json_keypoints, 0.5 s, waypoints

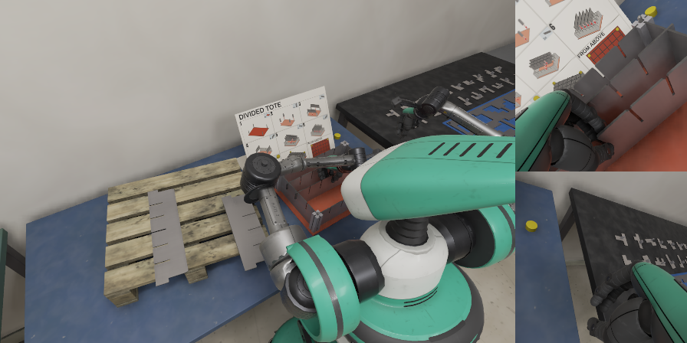R 489 -416 199, -6 2 -100, 84 -54 -6, 13, tips 15 33 124, 23 61 125, 7 61 125, -10 40 66, -22 40 59. L 478 -130 76, 0 -1 -100, -100 -3 0, 2, tips 16 -37 124, 21 -54 126, 4 -53 124, -12 -50 122, -27 -52 110. Base. Camera -90 386 858, 65 -24 -72, -36 -93 -1
{"right": {"points": [495.6, -418.4, 318.4, 475.0, -406.6, 199.6, 502.9, -424.5, 197.6], "thumb": [15.2, 32.7, 124.0], "index": [23.4, 61.1, 125.3], "middle": [6.5, 60.7, 125.0], "ring": [-10.2, 40.3, 66.0], "little": [-21.6, 39.6, 59.3]}, "left": {"points": [477.4, -128.6, 196.2, 466.9, -130.0, 76.1, 488.9, -129.3, 76.2], "thumb": [15.5, -36.7, 124.4], "index": [21.0, -54.5, 125.6], "middle": [3.8, -53.1, 123.6], "ring": [-12.5, -50.2, 121.6], "little": [-27.4, -52.3, 109.6]}, "base": [0.0, 0.0, 0.000]}

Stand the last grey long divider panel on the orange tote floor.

{"right": {"points": [495.6, -418.4, 318.5, 475.0, -406.6, 199.7, 502.9, -424.5, 197.7], "thumb": [15.3, 32.6, 124.0], "index": [23.4, 61.5, 124.7], "middle": [6.5, 60.9, 125.1], "ring": [-9.8, 40.3, 66.1], "little": [-21.4, 39.6, 59.3]}, "left": {"points": [478.4, -127.5, 196.1, 463.1, -130.2, 76.2, 492.7, -129.4, 76.0], "thumb": [15.5, -34.2, 124.4], "index": [21.1, -59.8, 125.5], "middle": [3.8, -57.9, 124.6], "ring": [-12.5, -59.6, 121.6], "little": [-27.3, -60.8, 109.6]}}
